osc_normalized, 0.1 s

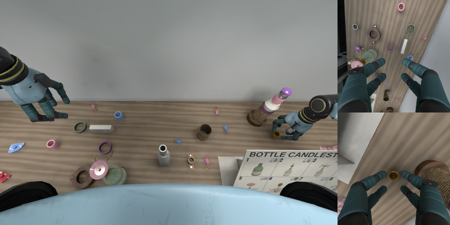R 373 -517 69, 0 0 -100, 82 58 0, 30, tips 19 -23 131, 19 23 131, -19 23 131, -19 -23 131. L 333 317 331, 1 -1 -100, 98 22 0, 34, tips 18 25 131, 19 -25 131, -19 -25 131, -19 25 131. Base. Head 0 60. Camera 119 -1 684, 50 0 -87, 0 -100 0

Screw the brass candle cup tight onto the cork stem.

[0.000, 0.000, -0.049, 0.000, 0.000, 0.000, 0.47, 0.000, 0.000, 0.000, 0.000, 0.000, 0.000, 0.000, 0.000, 0.000, 0.000, 0.000, 0.000, 0.000, 0.000, 0.000, 0.000, 0.000, 0.000, 0.39, 0.000, 0.000, 0.000, 0.000, 0.000, 0.000, 0.000, 0.000, 0.000, 0.000, 0.000, 0.000, 0.000, 0.000, 0.000, 0.000, 0.000]
